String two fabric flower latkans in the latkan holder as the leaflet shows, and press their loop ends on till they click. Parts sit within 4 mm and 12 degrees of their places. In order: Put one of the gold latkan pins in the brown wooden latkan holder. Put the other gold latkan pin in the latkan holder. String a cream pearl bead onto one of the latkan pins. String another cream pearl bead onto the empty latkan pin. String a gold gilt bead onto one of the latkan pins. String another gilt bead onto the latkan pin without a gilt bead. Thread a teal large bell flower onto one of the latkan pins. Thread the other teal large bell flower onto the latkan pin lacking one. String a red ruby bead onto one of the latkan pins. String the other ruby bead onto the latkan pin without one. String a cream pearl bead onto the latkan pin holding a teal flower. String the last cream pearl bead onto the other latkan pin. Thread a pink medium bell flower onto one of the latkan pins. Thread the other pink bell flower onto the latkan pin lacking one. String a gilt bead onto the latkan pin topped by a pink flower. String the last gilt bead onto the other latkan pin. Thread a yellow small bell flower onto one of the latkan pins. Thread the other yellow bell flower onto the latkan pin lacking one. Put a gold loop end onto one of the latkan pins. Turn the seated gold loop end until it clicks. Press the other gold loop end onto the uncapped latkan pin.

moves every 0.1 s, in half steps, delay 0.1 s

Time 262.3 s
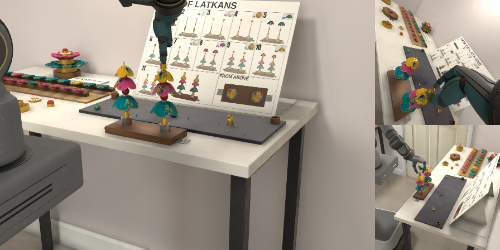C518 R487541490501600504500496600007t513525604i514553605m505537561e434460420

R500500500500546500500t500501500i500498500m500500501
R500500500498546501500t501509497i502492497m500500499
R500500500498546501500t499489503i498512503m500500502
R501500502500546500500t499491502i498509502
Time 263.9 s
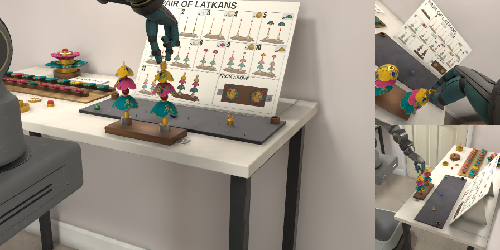C518 R487541490503600503562496578005t513527605i513551606m505537563e428458413

Rt500505500i501494500
Rt500505500i501494500
Rt500505500i501495499
Rt500505500i500496499
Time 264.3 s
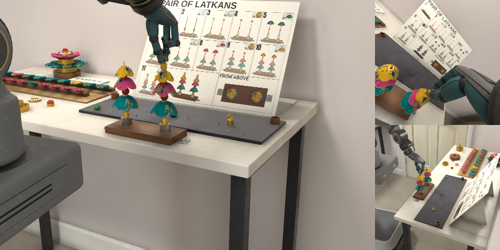C518 R487541490503600503562496578000t513532605i514545606m505537563e428458413

Rt500504498i500495498
Rt501509496i501493497m500500498
Rt501509496i501492497m500500497
Rt501510496
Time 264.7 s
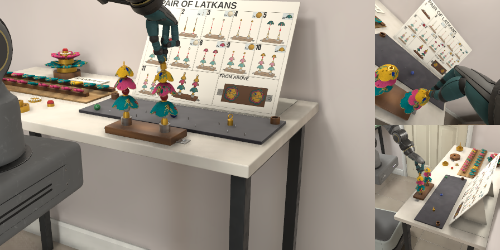C518 R487541490503600503562496578000t512532605i514542605m505537562e428458413

Rt501510497i501495498m500500497
Rm500500497
hold
hold
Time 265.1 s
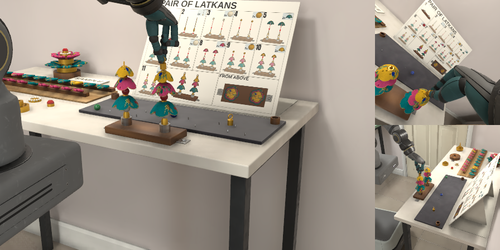C518 R487541490503600503562496578000t512531605i515541605m505537558e428458413

Rt502510497m500500497
R500502500
R500504500
R500506500m500500498
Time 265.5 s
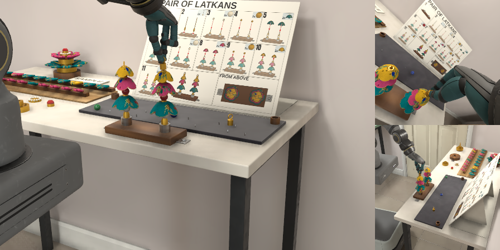C518 R487541490503600503562496578000t513531605i515541605m505537555e428458413

hold
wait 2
R503508501t503519493i502489495
R500512500t504527487i504480489
R500516500t505531484i505476486m500501500
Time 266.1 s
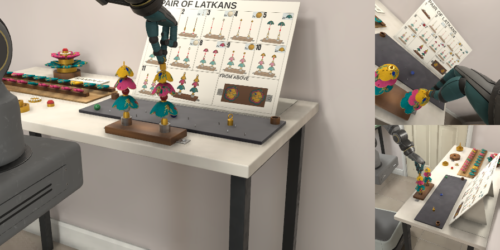C518 R487542490503600503562496578000t512532605i514541605m505537553e428458413

R499520498
R500522500i506475485
R500526500t506528485m500500499
R500526500t505527486i506473484
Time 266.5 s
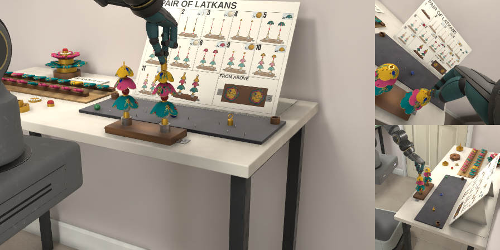C518 R487542490503600504562495578000t511534604i514542605m505538553e428458413

hold
hold
hold
R497512499t503514494i503485493
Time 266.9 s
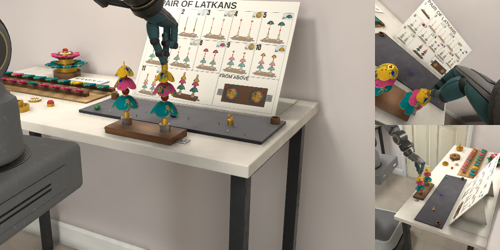C518 R487542490504600504562495578000t511534604i514542605m505538553e428458414

R497500499t501500500i500499500
R498496501t500499500i500501500
R501496502t500499500i500502500
Rt500499500i500502500
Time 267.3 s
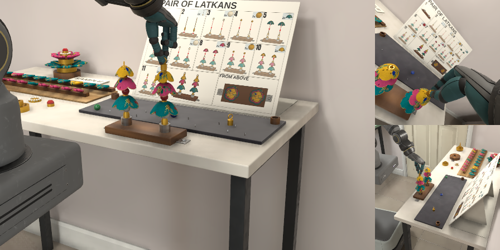C518 R487542490503600503562496578000t511532604i514544606m505538553e428458413

Rt500498500i499503500
Rt501491500i499511500m500499504
Rt502490500i499511500
Rt501493500m500499507
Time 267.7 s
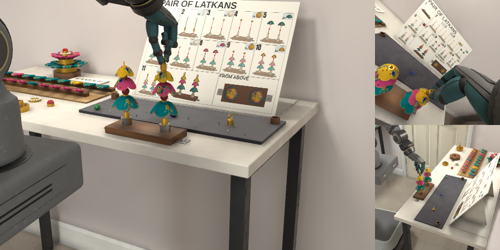C518 R487542490503600503562496578003t511527604i513549605m505537554e428458413

Rt501498500
Ri500501500
Rm500500502
Rm500500502
R501482502
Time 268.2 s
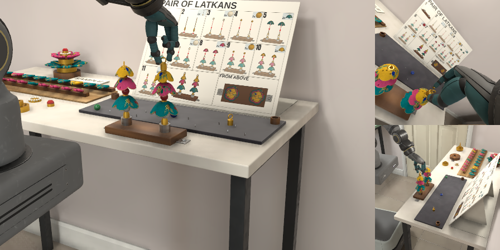C518 R487542490503600503562496578010t513523604i513556605m505536560e428458413

R503452501m500500502
R521426509500490500500
R552420523498478501500
R582444536498464501500
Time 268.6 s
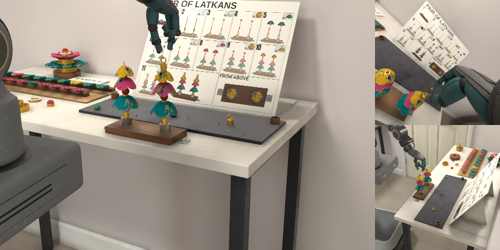C518 R488534490503600503560496580010t513523604i513556605m506536562e427458411

R599486545498456501500
R599528545498450501500
R588558542500448500500
R577576535500450500500
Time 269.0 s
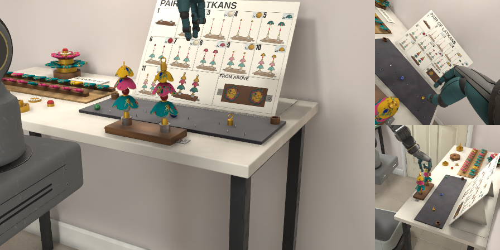C518 R503532497501600501539499592010t513523604i513556605m506536562e435461423

R565586530500450500500
R559594527500450500500
R555600524500450500500
R551608522500450500500
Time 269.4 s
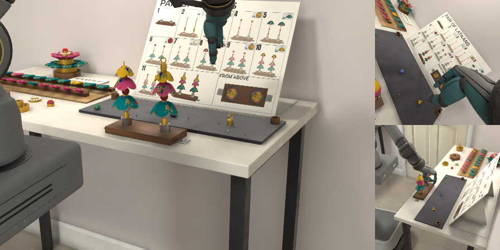C518 R514546502500600501512499599010t513523604i513556605m506536562e450470435

R548618521499452498500
R543616519499460498500
R535604517500472500500
R525578511500484500500
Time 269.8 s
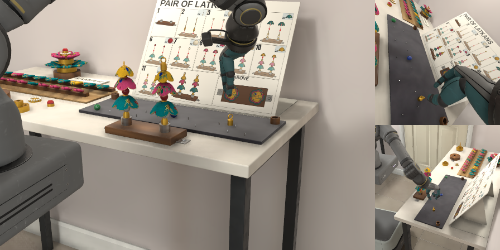C518 R522564506500600500486500599010t513523604i513556605m506536562e465486442

R516550507500492500500
R508526502
hold
hold
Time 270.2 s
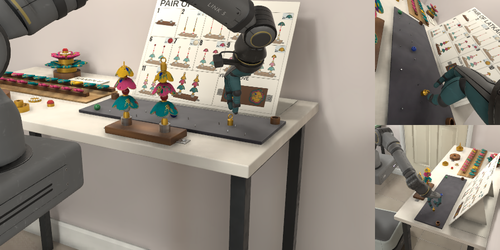C518 R524573507500600500480500598010t513523604i513556605m506536562e471496444

hold
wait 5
R495508498
R492516498500502500500
R490522499
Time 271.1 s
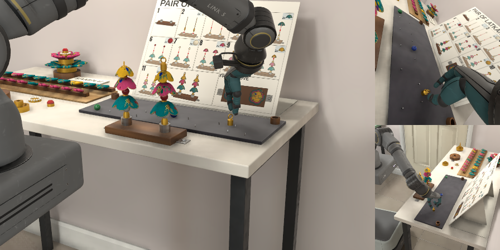C518 R524574507500600500481500598010t513523604i513556605m506536562e471496444

R493520499
hold
R497506499
hold
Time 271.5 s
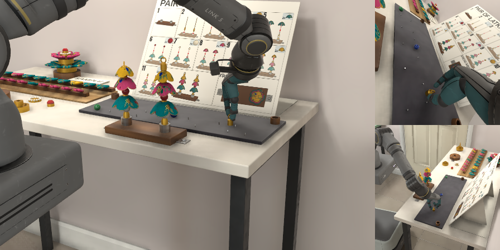C518 R523577507500600500481500598010t513523604i513556605m506536562e471496444

hold
hold
Rt500504500i500495500
hold
Rt500504500i500495500
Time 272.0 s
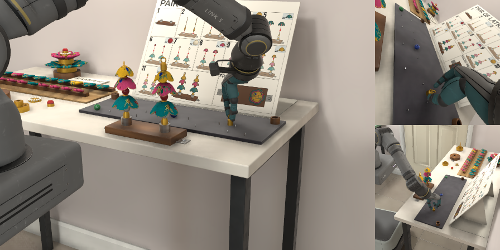C518 R523577506500600500481500598008t513525604i513554606m506536562e471496444

Rt500504500i500494500
Rt500504500i501494500
Rt500504500i501494500
Rt500504500i501494499
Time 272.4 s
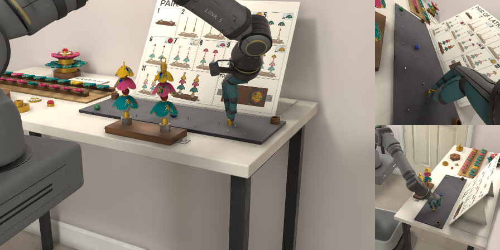C518 R523577506500600500481500598000t513529604i513547606m506536562e471496444

Rt500504500
R496484500500504500500t500504500
R487454498500512500500t500502499i500497499
R467422498500524500500t500506498i501493498m500500498
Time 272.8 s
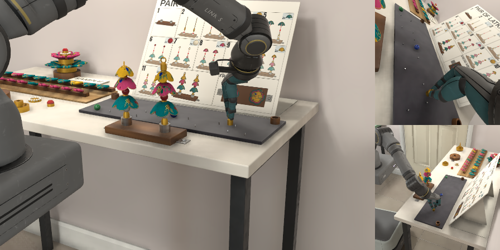C518 R523576506500600500482500598000t513532605i514544605m506536562e471495444

R440402495500536500500t501507497i502491497m500500497
R415402493500544500500t501508497
R401410491500548500500m500500497
R395422493500550500500m500500497
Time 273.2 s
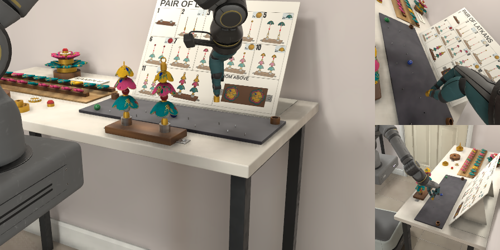C518 R513561506500600500502500600000t513533604i515543605m506536560e461480441

R392432492500550500500i500492497
R392438492500550500500
R388442489498550501500m500500497
R389446491498548501500
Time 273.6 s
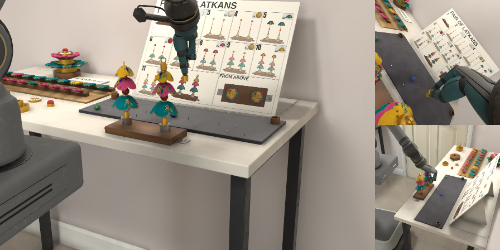C518 R495550504501600500530500595000t513533604i514543605m506536557e442466433

R390450493499544503500
R395454493501540502500m500501498
R403460495501534502500
R415466495500528500500
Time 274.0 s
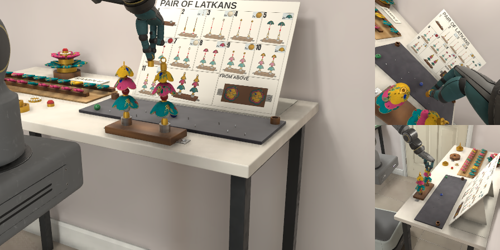C518 R477542503500600500552500585000t513533604i514543605m506537554e429460422

R441474497500520500500
R464484497500512500500
R486492499
hold
